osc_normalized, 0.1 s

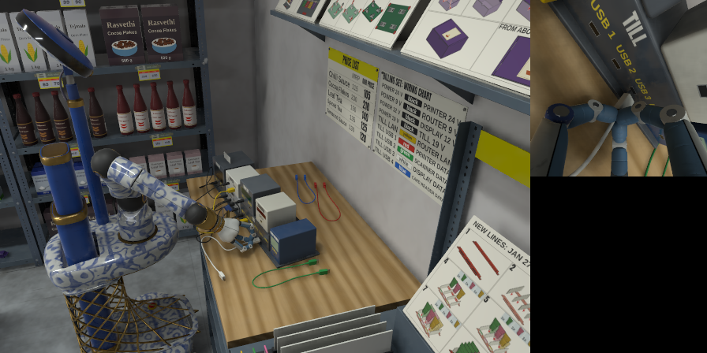R 410 -381 879, 76 -7 -65, 26 -88 40, 1, tips 0 -9 133, 5 3 131, -8 6 134. Base. Camera -66 -1529 1790, 37 80 -46, 90 -43 -2

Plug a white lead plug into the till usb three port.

[0.012, 0.001, -0.001, 0.000, 0.000, 0.000, 1.00, 0.000, 0.000, 0.000, 0.000, 0.000, 0.000, 0.000, 0.000, 0.000, 0.000, 0.000, 0.000]
